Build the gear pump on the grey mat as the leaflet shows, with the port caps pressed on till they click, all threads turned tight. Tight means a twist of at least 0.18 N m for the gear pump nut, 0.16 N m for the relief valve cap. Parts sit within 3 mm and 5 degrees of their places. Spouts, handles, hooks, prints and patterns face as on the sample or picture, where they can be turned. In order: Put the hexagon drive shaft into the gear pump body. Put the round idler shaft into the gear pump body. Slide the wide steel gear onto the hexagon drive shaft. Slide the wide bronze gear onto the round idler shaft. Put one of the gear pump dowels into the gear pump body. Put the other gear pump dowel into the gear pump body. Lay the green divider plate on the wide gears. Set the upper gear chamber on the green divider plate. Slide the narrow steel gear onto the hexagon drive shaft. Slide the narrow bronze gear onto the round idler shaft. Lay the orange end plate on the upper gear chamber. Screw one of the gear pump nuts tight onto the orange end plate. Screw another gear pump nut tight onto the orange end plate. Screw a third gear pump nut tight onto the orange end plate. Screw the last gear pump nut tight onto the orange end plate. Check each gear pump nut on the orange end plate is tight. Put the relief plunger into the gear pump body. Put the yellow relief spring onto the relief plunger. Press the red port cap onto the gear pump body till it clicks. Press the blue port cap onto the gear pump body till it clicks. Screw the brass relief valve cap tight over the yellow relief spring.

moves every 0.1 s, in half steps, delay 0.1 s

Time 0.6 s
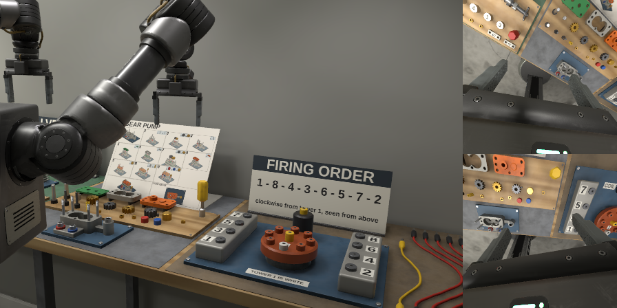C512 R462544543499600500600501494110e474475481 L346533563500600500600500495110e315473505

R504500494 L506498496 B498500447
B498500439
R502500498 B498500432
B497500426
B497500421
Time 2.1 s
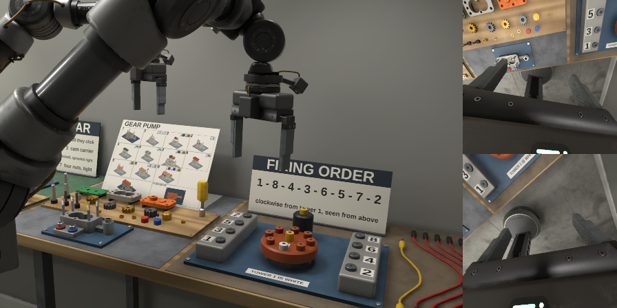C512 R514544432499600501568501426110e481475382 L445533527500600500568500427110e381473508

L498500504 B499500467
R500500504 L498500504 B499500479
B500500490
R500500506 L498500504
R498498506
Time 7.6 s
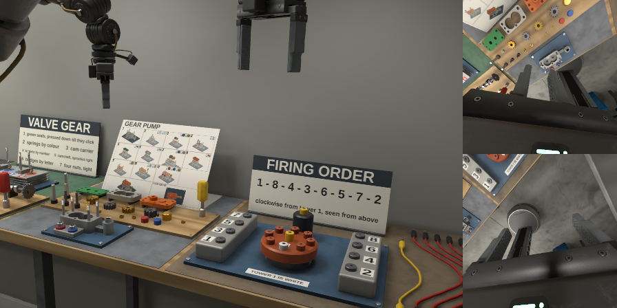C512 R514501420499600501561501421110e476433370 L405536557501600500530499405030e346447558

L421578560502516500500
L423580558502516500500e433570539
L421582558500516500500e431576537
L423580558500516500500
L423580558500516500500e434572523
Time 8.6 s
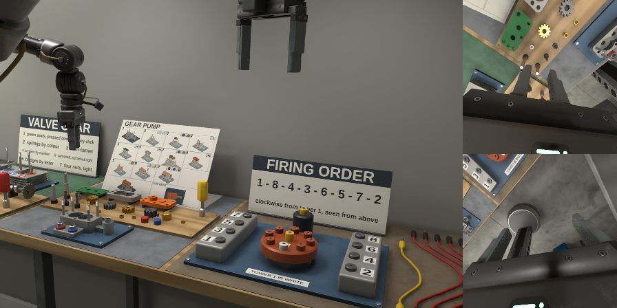C512 R514501419499600501561501421110e476433370 L371572583500600500504500400030e315481573

L438572547500512500500e460556499
L455556535502510500500e468548499
L470540522e482532499
L485524511
L496510504
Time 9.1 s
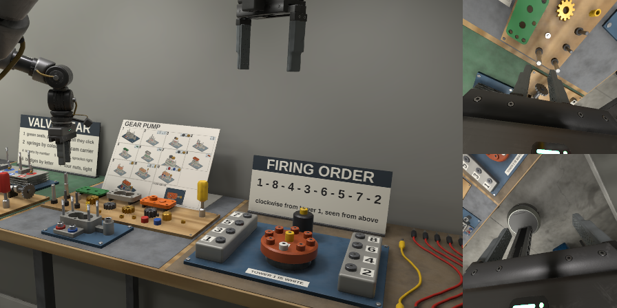C512 R514501420499600500561501421110e476432370 L357589593500600500495500400030e306493573

hold
hold
hold
L502512500500502500500
L504524500
L504540500
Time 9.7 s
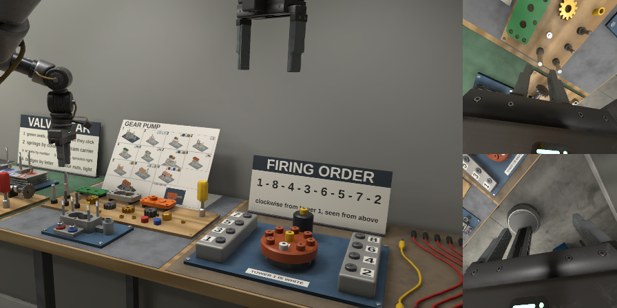C512 R514501419499600501561501421110e476433370 L357590593500600500495500400030e306494573

L502548498e510528505
L502550498e512532503
L500546500
L500536500
L500526500
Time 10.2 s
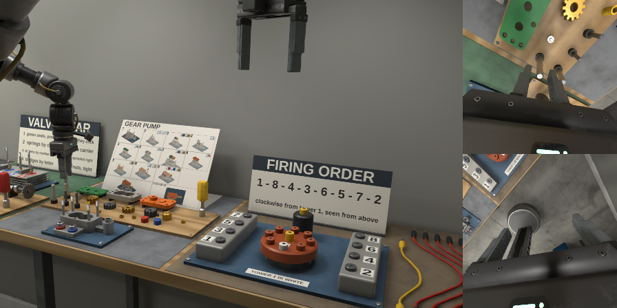C512 R514501420499600501561501421110e476433370 L358601593500600500494500400030e309499574

hold
hold
hold
L500500500500500500470
hold
hold
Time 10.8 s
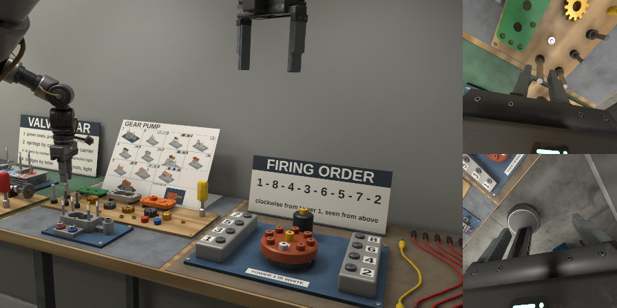C512 R514501419499600501561501421110e476433370 L358603593500600500494500400026e310501574

hold
hold
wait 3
L500484500
L500468498
L502454494
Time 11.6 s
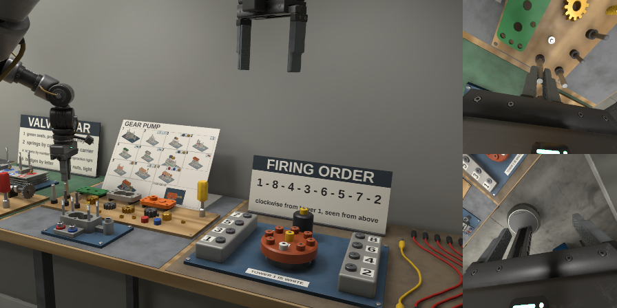C512 R514501420499600500561501421110e476433370 L358602593500600500494500400011e310501574

L505450486
L515446465
L529444444
L540444421e514476501
L549442408e528468504
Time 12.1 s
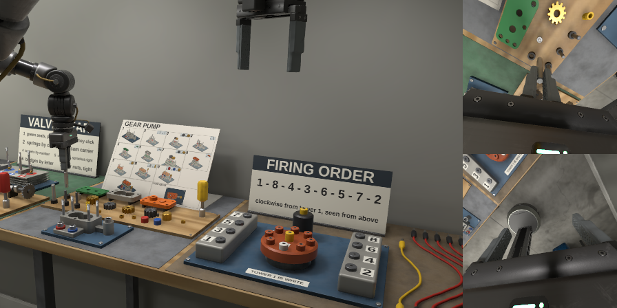C512 R514501420499600500561501421110e476433370 L361590586500600500494500400011e307497574

L550446400
L552450396
L553460394
L557466392e582462507
L557474390498498500500e598456502
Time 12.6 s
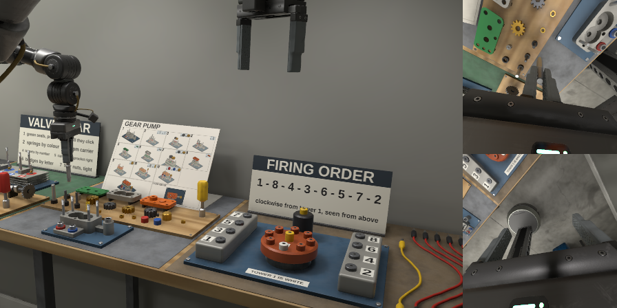C512 R514501419499600500561501421110e476433370 L373579562500600501494501400011e316490575

L557484390e611460497
L555504392e615482495
L550524402e617502491
L540548421
L529566442
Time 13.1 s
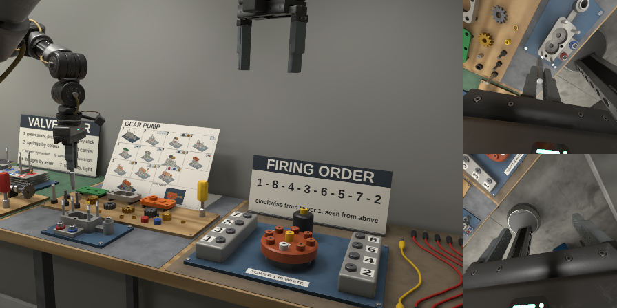C512 R514501419499600501561501421110e476433370 L386579538500600500495500400011e341484574

L517582465
L507584485
L500568494
L500546498
L500524500
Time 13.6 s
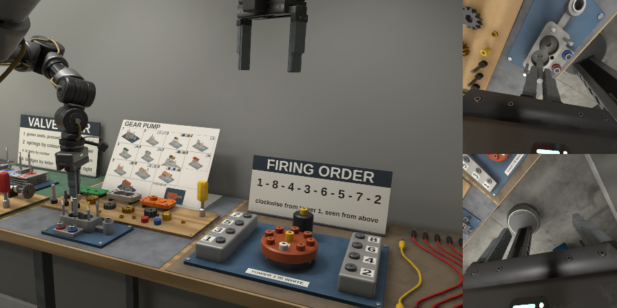C512 R514501420499600500561501421110e476433370 L389595532500600500495500400011e355497573

hold
L500500500
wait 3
L500500500
L500502500500502500500
L500504500
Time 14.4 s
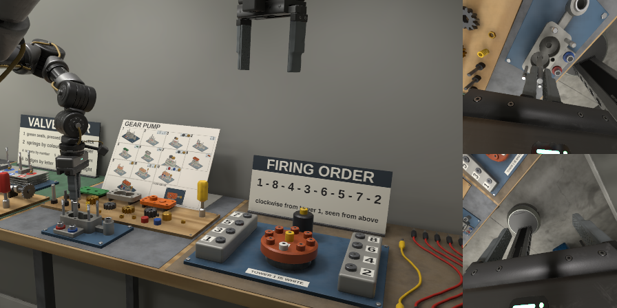C512 R514501420499600501561501421110e476433370 L389598532500600500495500400011e355500573

L500506500500502500500
L500508500
L500510500
L500512500
L498512498
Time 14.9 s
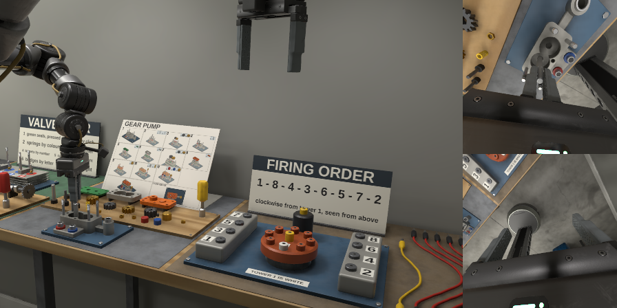C512 R514501420499600501561501421110e476433370 L389600532500600500494500400011e355501573

L498512500
L500512500
L500510500
hold
hold
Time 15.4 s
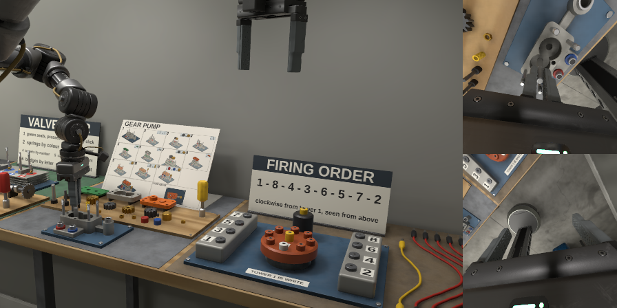C512 R514501420499600501561501421110e476433370 L389603532500600500494500400011e355503573

hold
L500500500500500500510
L500500500500500500509
hold
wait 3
L500498500
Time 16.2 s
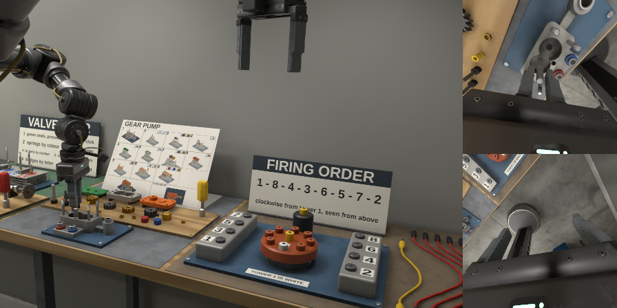C512 R514501419499600501561501421110e476433370 L389603532500600500494500400020e355504573

L500486500
L500470500
L498456502
L496450504500502500510
L484456519
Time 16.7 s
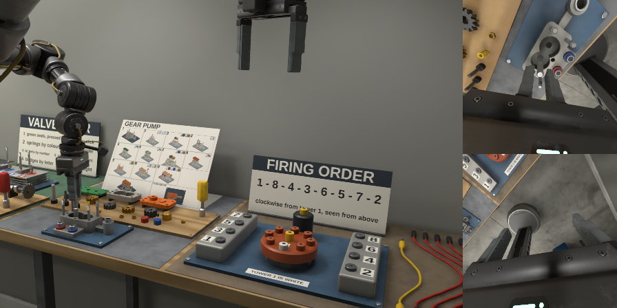C512 R514501420499600500561501421110e476433370 L389598532500600500494500400020e354500573

L469466538500500500500
L449480564
L435488581
L428496593
L424502596
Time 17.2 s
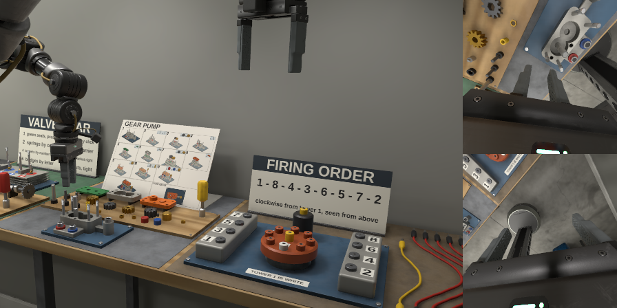C512 R514501419499600501561501421110e476433370 L379591545501600500494500400030e338495576

L426508594e380504492
L426510594e395504486
L428514593
L429518591
L435522581
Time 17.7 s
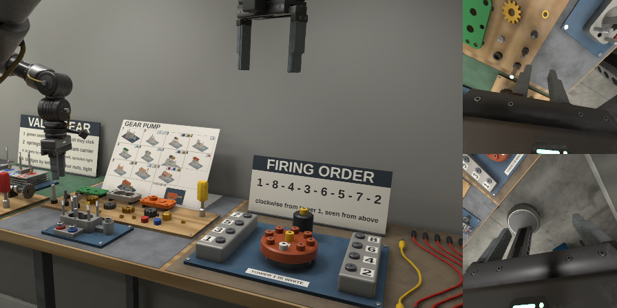C512 R514501419499600501561501421110e476433370 L362593567501600499494499400030e310497574

L446524568
L464524547
L478520528
L491512513
hold
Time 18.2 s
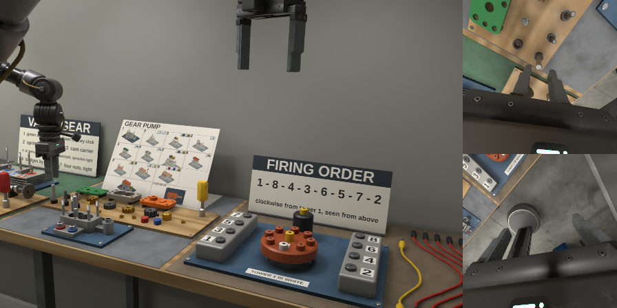C512 R514501420499600501561501421110e476433370 L352598579500600499494499400030e299500571

hold
L500500500
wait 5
L500500498
hold
hold
hold
L502510500
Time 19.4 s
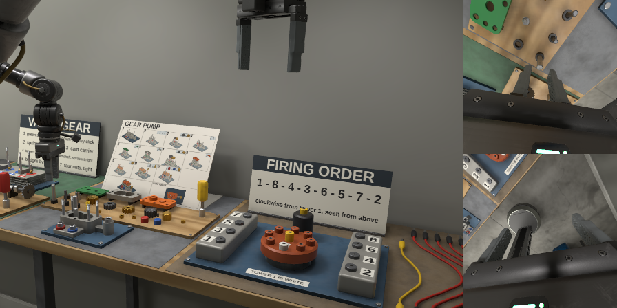C512 R514501420499600501561501421110e476433370 L352599580500600500494500400030e299500571

L502524500
L500538500
L500544500
L500536500
L500526500
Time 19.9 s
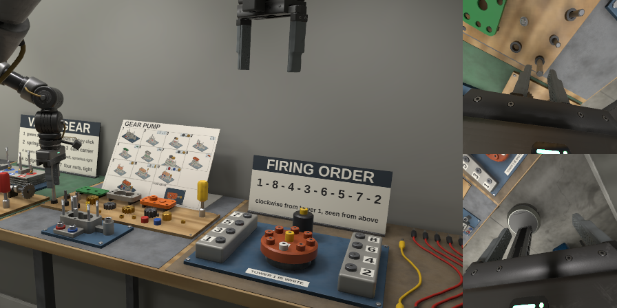C512 R514501419499600501561501421110e476433370 L352605580500600500494500400030e301502572

hold
hold
L500500500
L500500500500500500470
hold
hold
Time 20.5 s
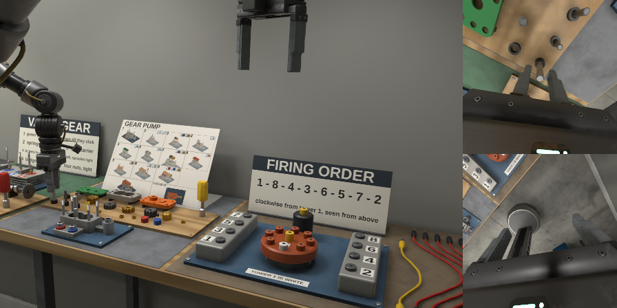C512 R514501419499600501561501421110e476433370 L352608580500600500494500400030e303504572

hold
hold
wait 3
L500484500
L502464496
L511442487
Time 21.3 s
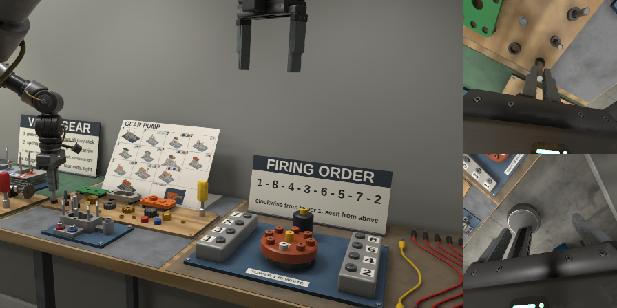C512 R514501420499600501561501421110e476433370 L352608580500600500494500400011e302503572

L524428472
L544424449
L562426431
L575438416
L579448412
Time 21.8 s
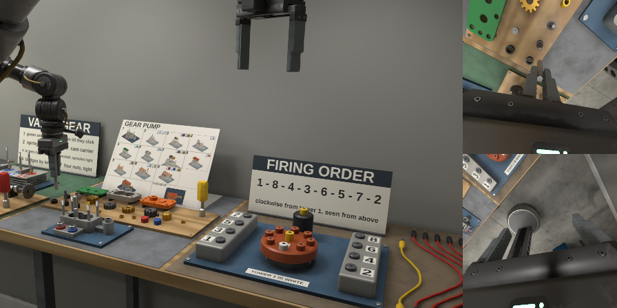C512 R514501420499600500561501421110e476433370 L359592572501600500494500400011e304499573

L582458406e605470516
L584464404e621454512
L584474402e636454503
L586480405e639464495
L584490404
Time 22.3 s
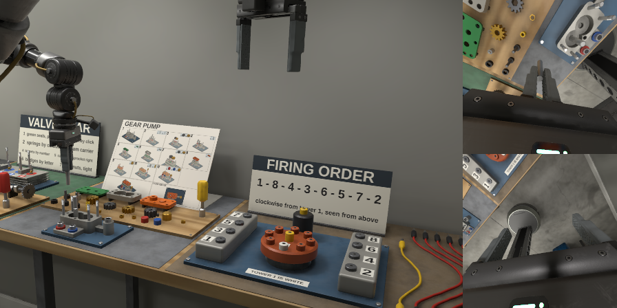C512 R514501420499600500561501421110e476433370 L376583552500600500494500400011e329490576

L582496408
L568514421
L553528438
L531546464
L513560485
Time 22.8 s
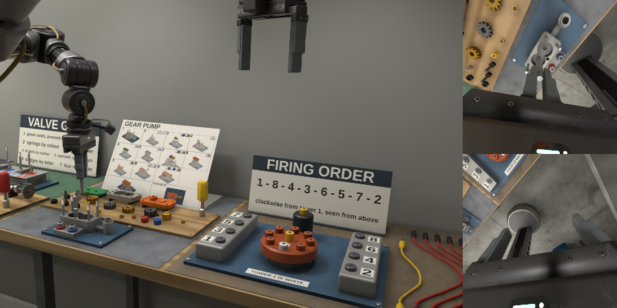C512 R515501419499600501561501421110e476433370 L396583530500600500494500400011e359490571

L502576498e516556497
Re500500500 L498584500e512560497
L498572500
L500552500e498548500
L500526500e496530500
